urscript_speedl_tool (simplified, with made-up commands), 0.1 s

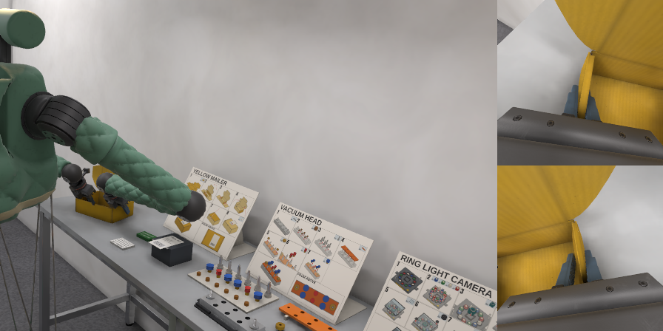R -485 820 2147, 28 79 55, 89 0 -45, 19. L -670 828 2237, 26 80 53, 90 0 -44, 9. Base. Camera 1704, 3 25 97, 99 -11 0

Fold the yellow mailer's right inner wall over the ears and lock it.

right: speedl(in_tool([-0.015, 0.010, 0.021, 0.02, -0.04, -0.02]), a=5)
right: rq_move(229)
left: speedl(in_tool([-0.001, 0.002, -0.004, 0.00, 0.00, 0.00]), a=5)
left: rq_move(255)
set_base([0.000, 0.000, 0.00])
